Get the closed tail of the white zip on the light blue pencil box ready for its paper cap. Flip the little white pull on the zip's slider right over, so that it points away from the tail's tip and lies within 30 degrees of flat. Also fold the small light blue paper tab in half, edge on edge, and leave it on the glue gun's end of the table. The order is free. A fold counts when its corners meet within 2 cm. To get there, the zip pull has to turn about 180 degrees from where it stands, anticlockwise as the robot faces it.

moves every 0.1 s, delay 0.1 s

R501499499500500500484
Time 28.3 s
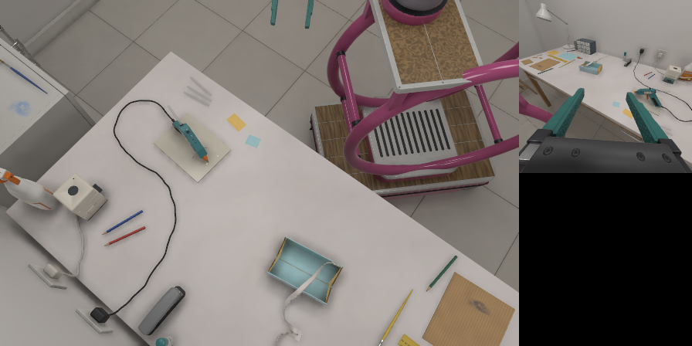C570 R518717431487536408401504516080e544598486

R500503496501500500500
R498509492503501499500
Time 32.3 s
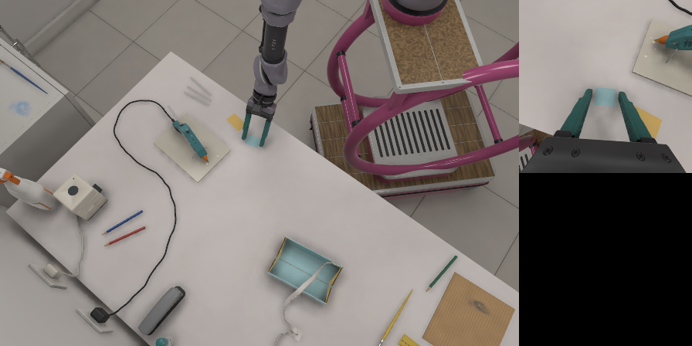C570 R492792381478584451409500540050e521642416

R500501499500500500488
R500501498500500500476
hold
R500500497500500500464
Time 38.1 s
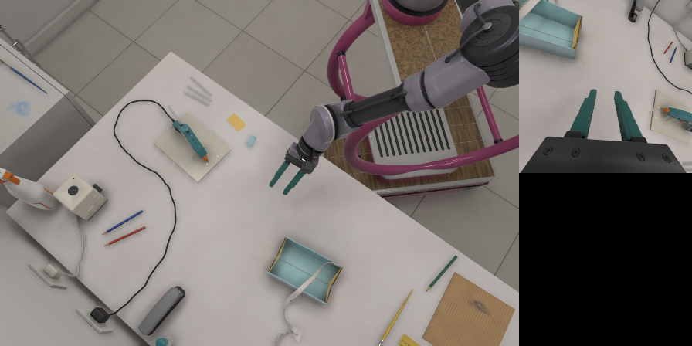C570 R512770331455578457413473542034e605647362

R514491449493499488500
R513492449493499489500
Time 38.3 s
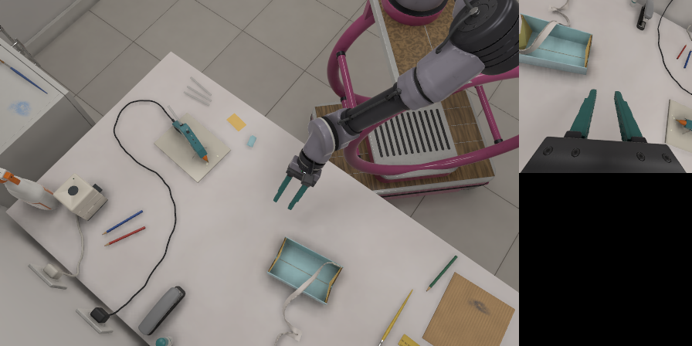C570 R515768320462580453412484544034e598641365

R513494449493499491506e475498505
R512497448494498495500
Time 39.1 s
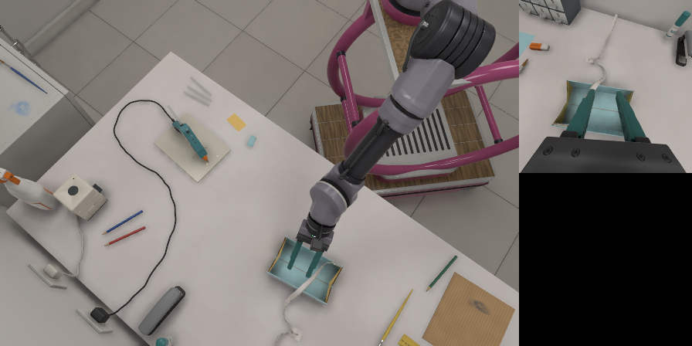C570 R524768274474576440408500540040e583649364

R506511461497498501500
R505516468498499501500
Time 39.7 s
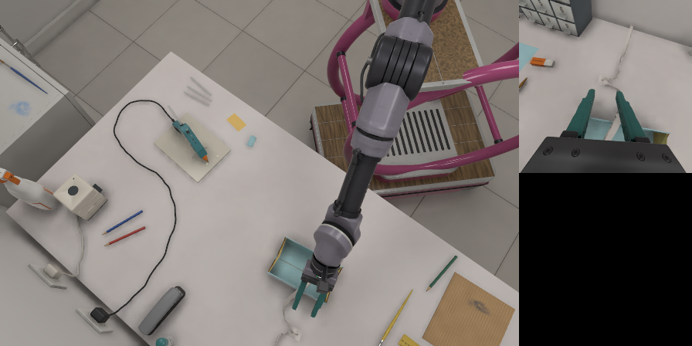C570 R527778251475572436407500536040e566671365

R500506492498500500500
R500502497
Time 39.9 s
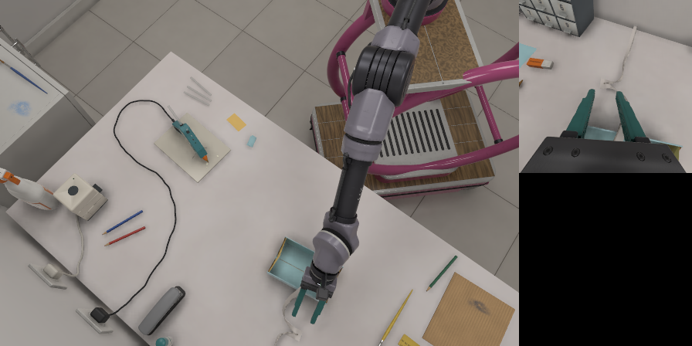C570 R527781248475572435407499535040e562679366

hold
hold
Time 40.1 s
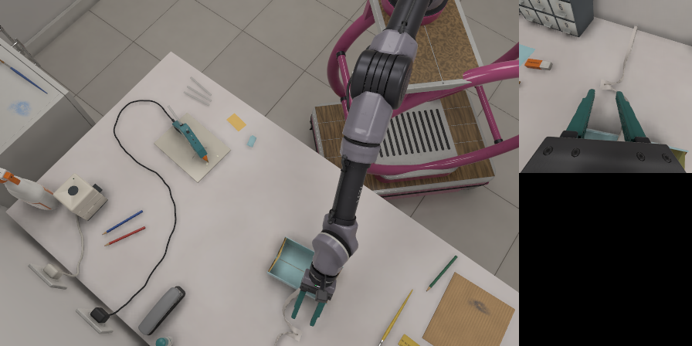C570 R527781247475571434407500536040e563680366

hold
R499500501500497500484
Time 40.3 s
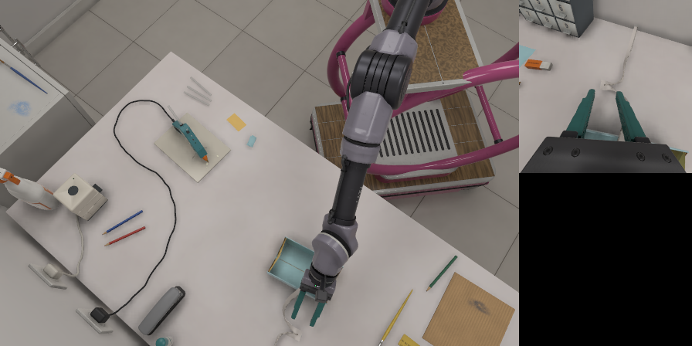C570 R527781247475571434407500536040e563680366

R497501502501495500500
R492503505501491500500
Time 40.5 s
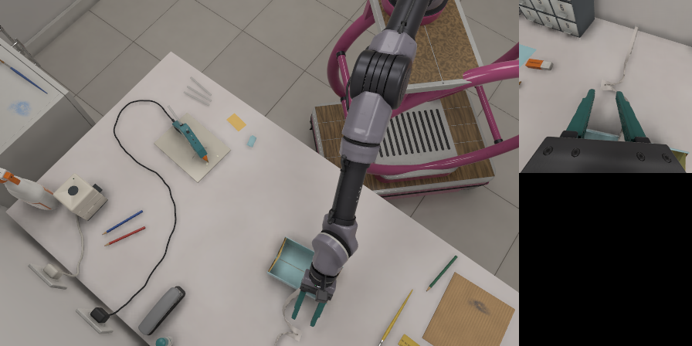C570 R527782247476571434406500534040e561681367

R490503505501487500500
R485504506501485500500
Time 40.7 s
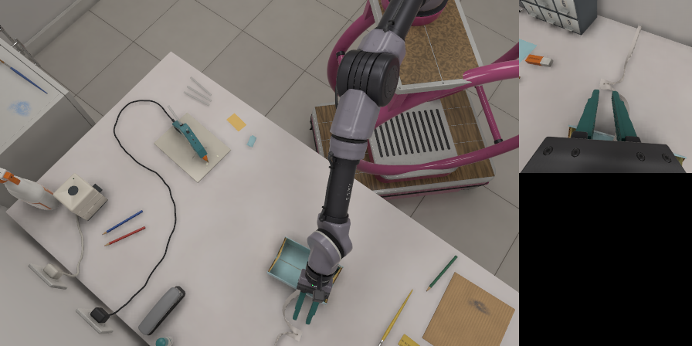C570 R525783247480572433404500529024e554685370

R485502505501484499500
R485502506500484500500
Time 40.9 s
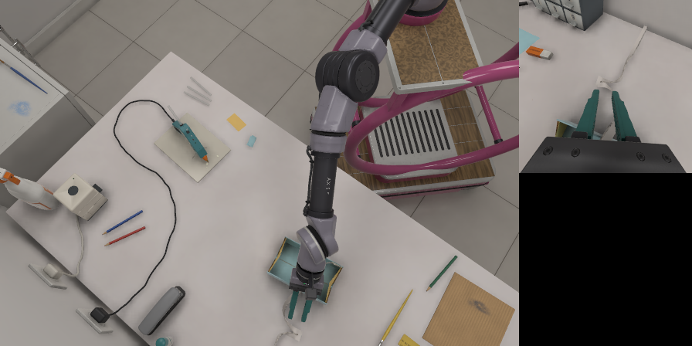C570 R522784248487572432402499518024e546693376

R486502506500485500500
R491501504500489500500
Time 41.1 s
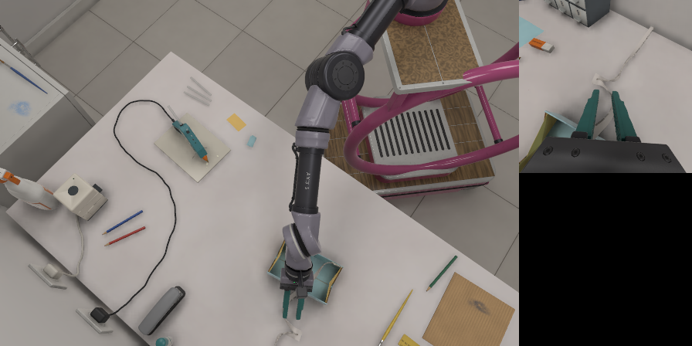C570 R518785250495573432400500507024e542702381

R496501502500493500500
R499499501
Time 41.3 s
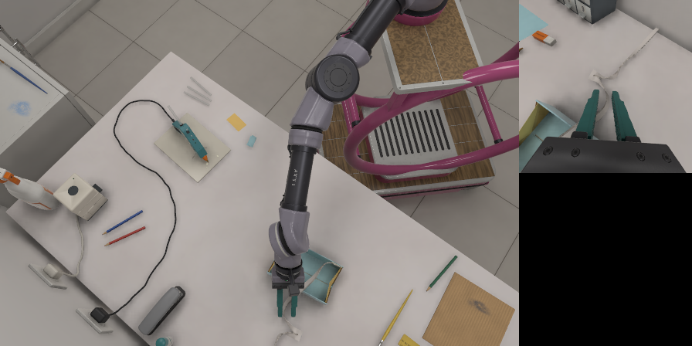C570 R516786251501573432400500498024e542708382

hold
R501498500500499500500
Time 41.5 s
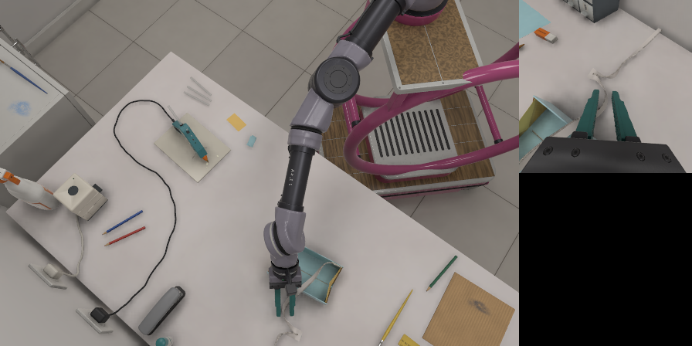C570 R515786251503573432400500496024e543709382

R501498500
hold
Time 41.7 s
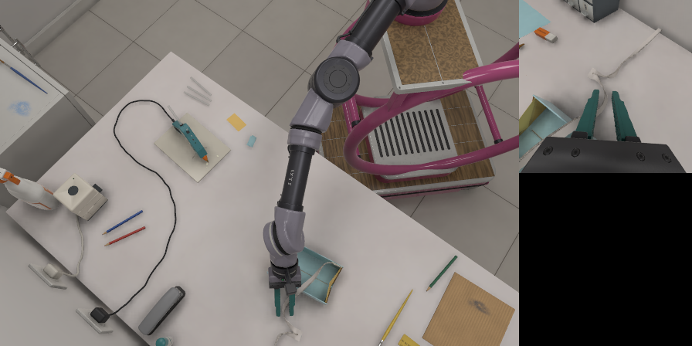C570 R515786251503573432400500495024e544710382

hold
hold
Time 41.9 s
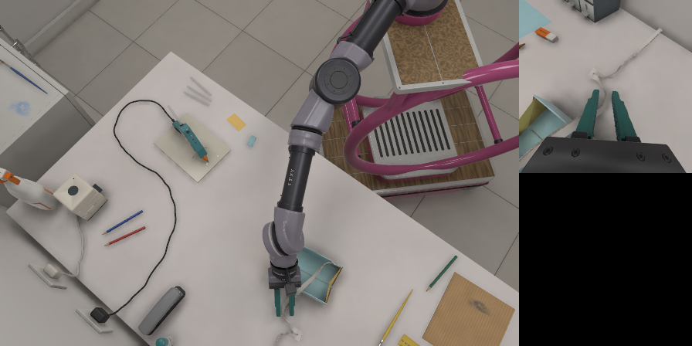C570 R515786251504573432400500495024e544710381

R501500500500500500496
R501503499
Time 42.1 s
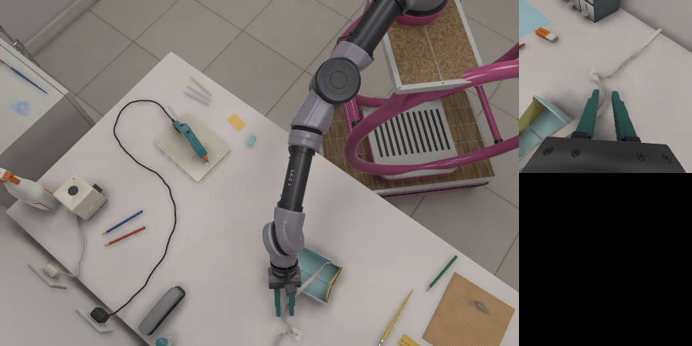C570 R515786251504573432400500495024e544710381

R501506498
R500508498
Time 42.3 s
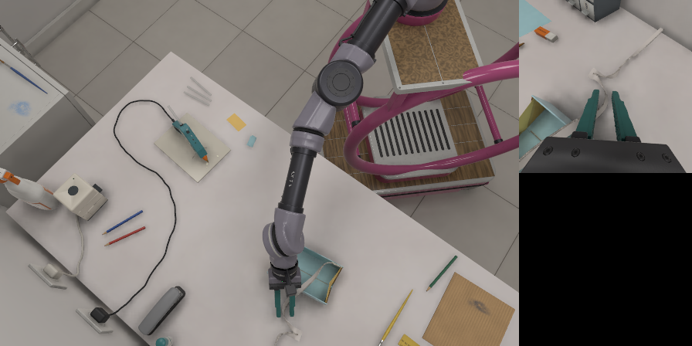C570 R515787250504573432400500495024e545711380

R501508498
R501505499
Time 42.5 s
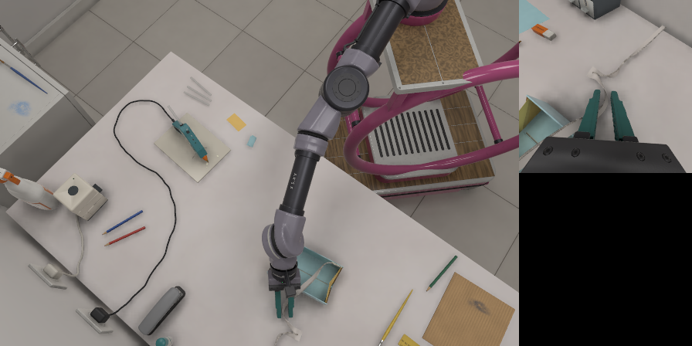C570 R515789250504573432400500495020e550713378

hold
R500499501
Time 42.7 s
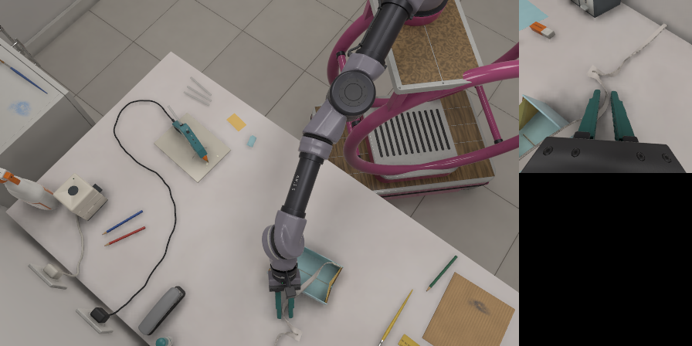C570 R515791250504573432400500495020e554715376

hold
R500498501500500500496
hold
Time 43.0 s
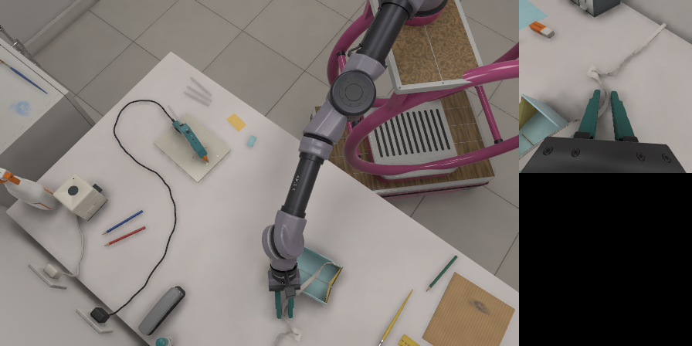C570 R515791250504573432400500495020e554715376

hold
R501498500499500501496
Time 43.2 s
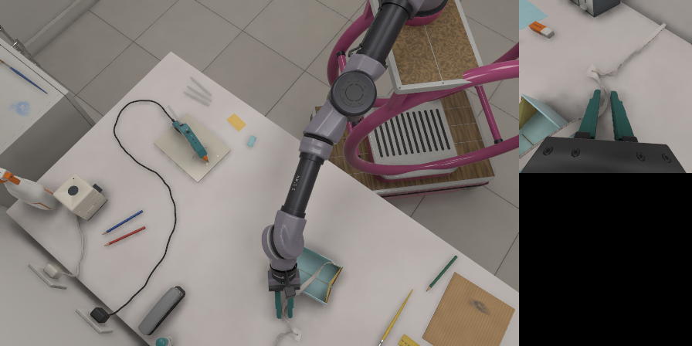C570 R515791250504573432400500495016e555715376

hold
R500498501500500500497
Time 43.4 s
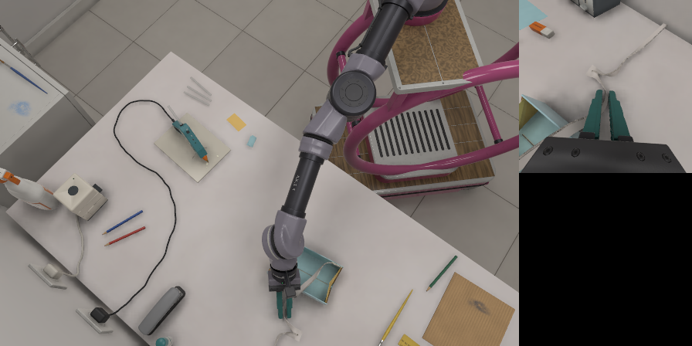C570 R515791250504573432400500495012e553715376

hold
R501499501500500500497
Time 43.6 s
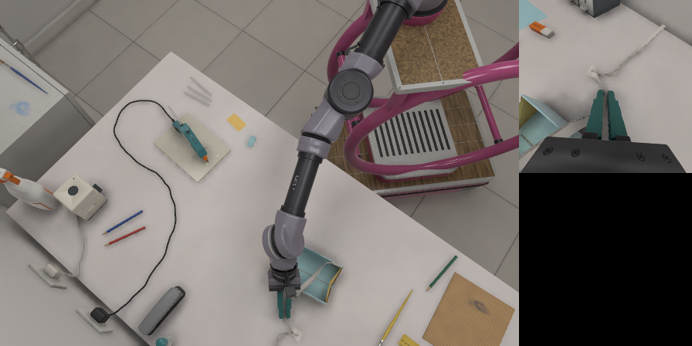C570 R515791250504573432400500495007e553715376

hold
hold
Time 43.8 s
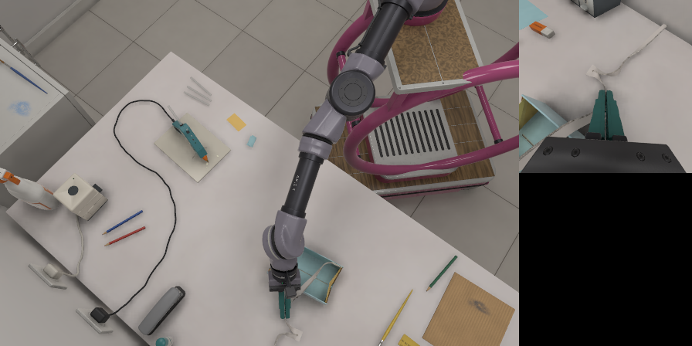C570 R515791250504573432400500495002e553715376

R501496500
R500493501
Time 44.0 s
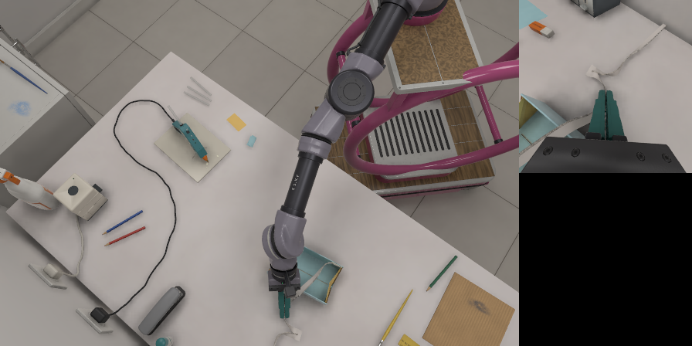C570 R515791250504573432400500495002e553715377

R498488502
R496485503
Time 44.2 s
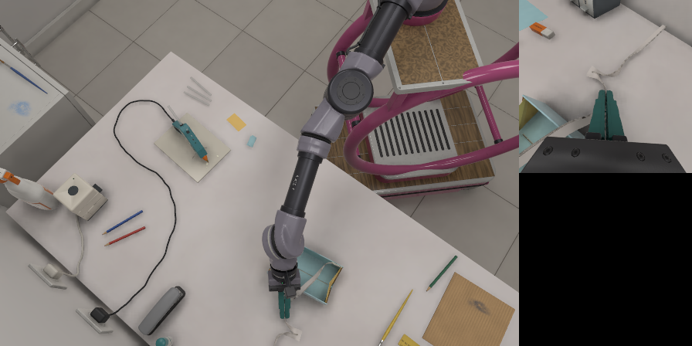C570 R515790250504573432400500495002e551714377

R495483503
R492483504
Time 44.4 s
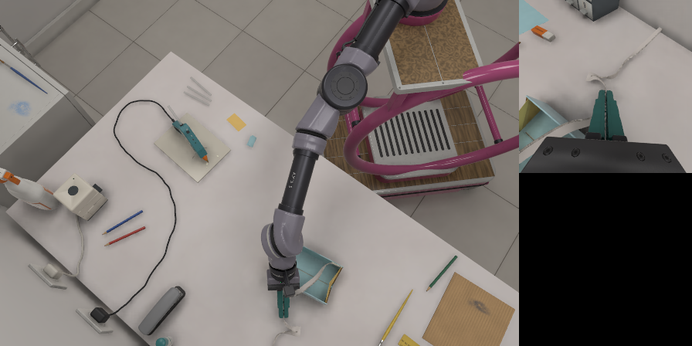C570 R514787250503573432400500495002e548712379

R492486504
R493489504
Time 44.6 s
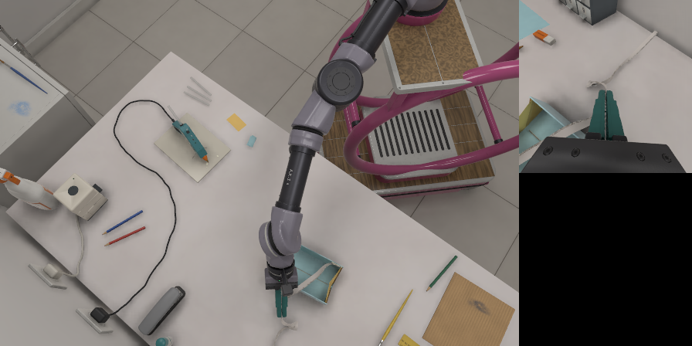C570 R512784251503573432400500495002e545709381

R496492502
hold
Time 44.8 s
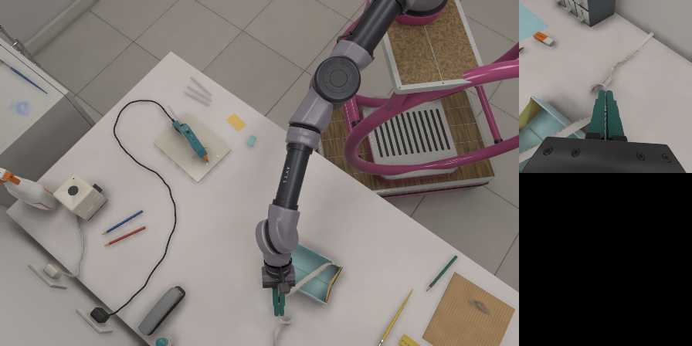C570 R511781251504573432400500495002e543708381

R501498501
hold
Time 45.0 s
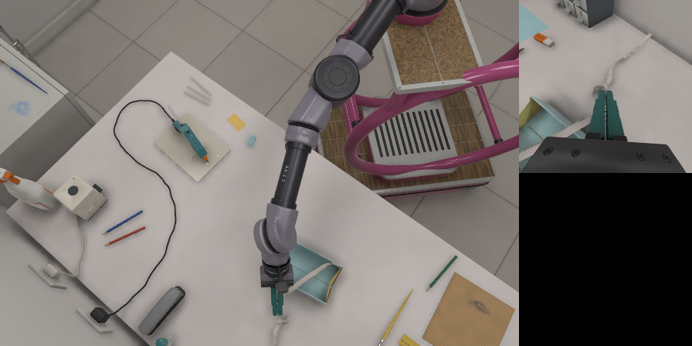C570 R510781251504573432400500495002e543708381

hold
hold
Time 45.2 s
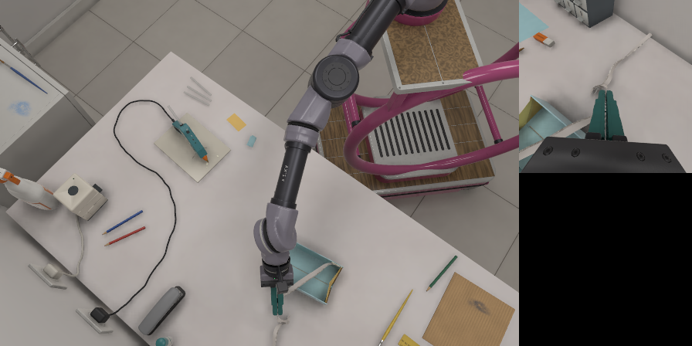C570 R510781252504573432400500495002e543708382

hold
R501500500
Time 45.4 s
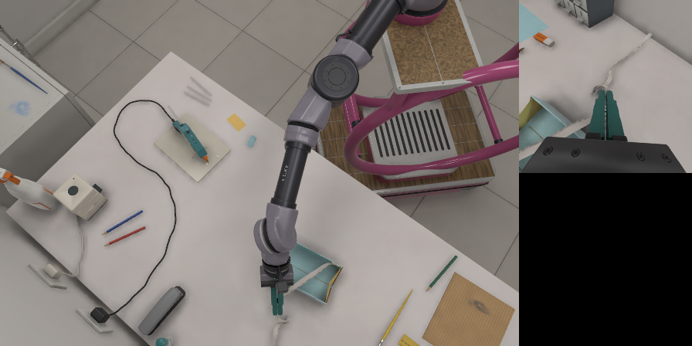C570 R510781252504573432400500495002e543708382

R502503499
R503506498
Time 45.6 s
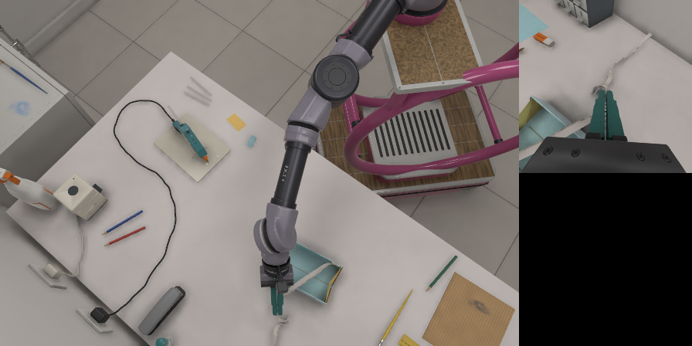C570 R510781252504573432400500495002e543708381

R503506498
R503505499
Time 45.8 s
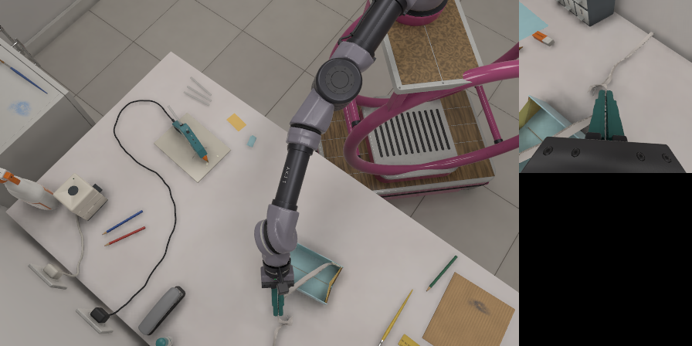C570 R510783251504573432400500494002e545709380

R502504499
R501501500
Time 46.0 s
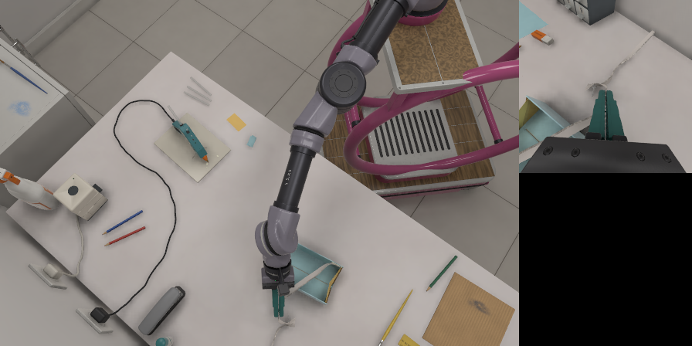C570 R511784251504573432400500495002e548711379

R502499500
hold
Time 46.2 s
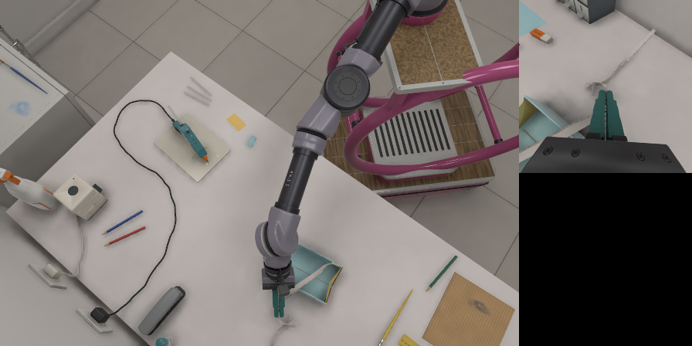C570 R511785250504573432400500494002e550711378

hold
hold
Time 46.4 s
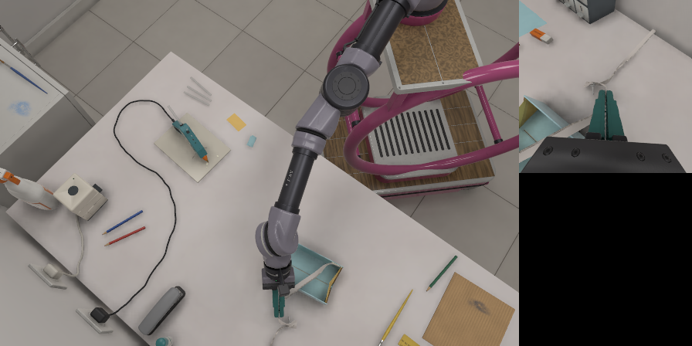C570 R511785250504573432400500495002e549711378

R502499500
R505500501
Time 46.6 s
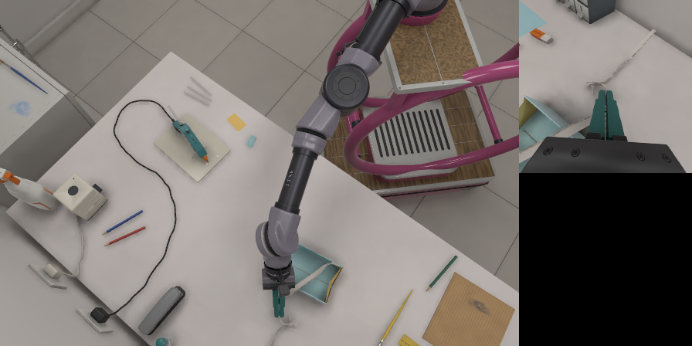C570 R511785250504573432400500495002e549711378

R508500501
R509500502
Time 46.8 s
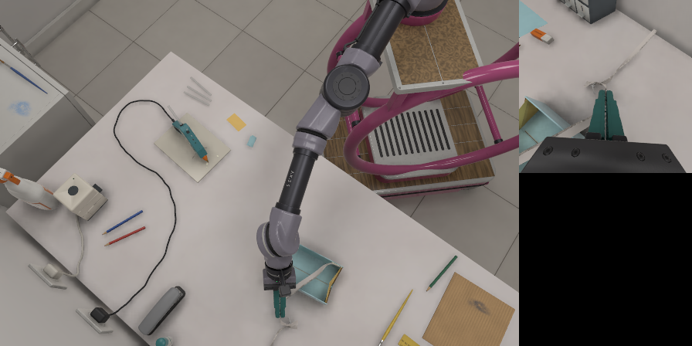C570 R512785250504573432400500495002e549711378

R511502502
R510502502
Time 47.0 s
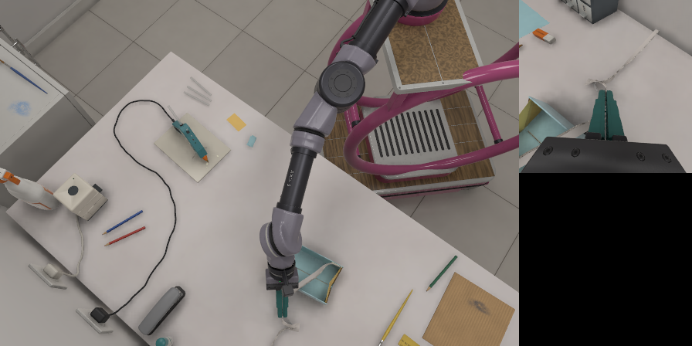C570 R514786250503573432400500495002e546711380

R508501502
R506500502
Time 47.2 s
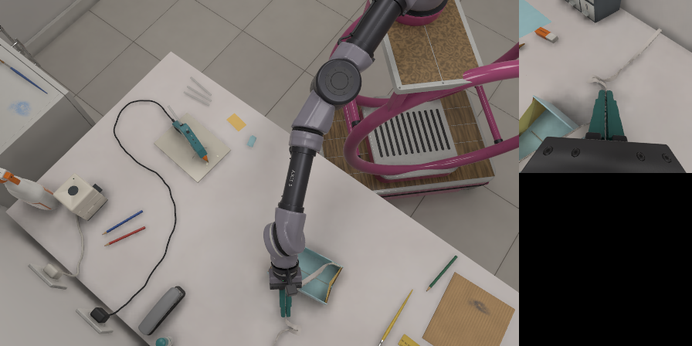C570 R516787251503573432400500495002e544710381

R504499501
hold
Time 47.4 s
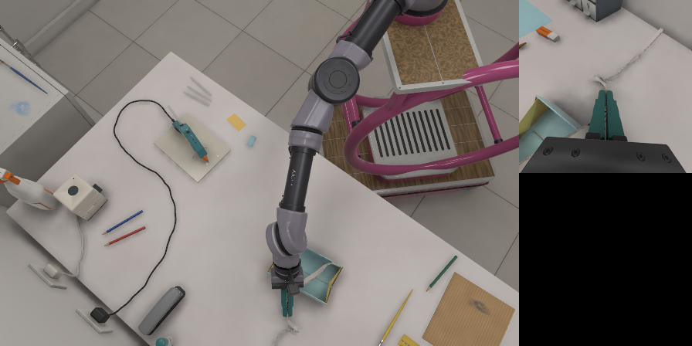C570 R517787251503573432400500495002e543710382

hold
hold
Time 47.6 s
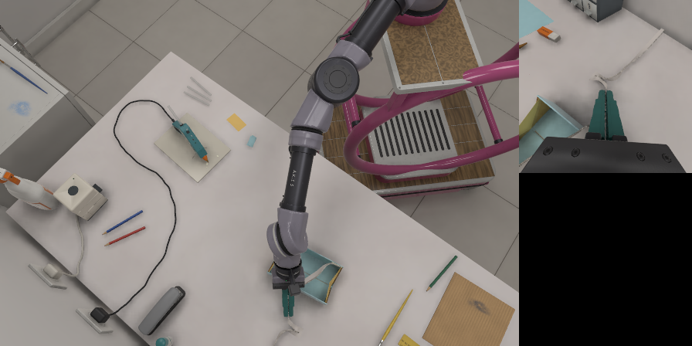C570 R517787251504573432400500495002e543710382

R501500501
R502502501
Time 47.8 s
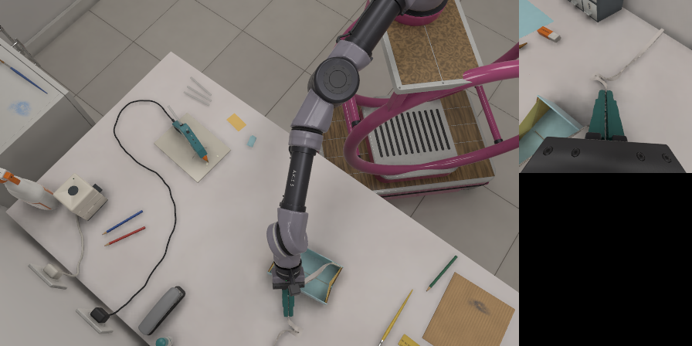C570 R517787251504573432400500495002e543710382

R502504501
R502506501
